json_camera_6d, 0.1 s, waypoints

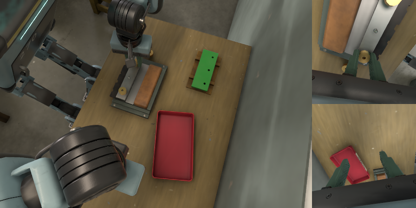R -77 141 441, 0 34 94, -94 -31 12, 66. L -70 -140 702, 0 35 94, -98 -16 6, 22. Base. Camera 663, 0 -34 -94
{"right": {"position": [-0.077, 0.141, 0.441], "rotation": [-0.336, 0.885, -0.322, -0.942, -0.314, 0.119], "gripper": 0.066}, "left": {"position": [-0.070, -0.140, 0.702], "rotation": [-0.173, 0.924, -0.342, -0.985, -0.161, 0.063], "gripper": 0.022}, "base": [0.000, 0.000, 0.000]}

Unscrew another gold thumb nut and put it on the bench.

{"right": {"position": [-0.077, 0.140, 0.441], "rotation": [-0.325, 0.888, -0.325, -0.946, -0.304, 0.114], "gripper": 0.066}, "left": {"position": [-0.071, -0.140, 0.702], "rotation": [0.105, 0.934, -0.342, -0.994, 0.097, -0.039], "gripper": 0.000}, "base": [0.000, 0.000, 0.001]}
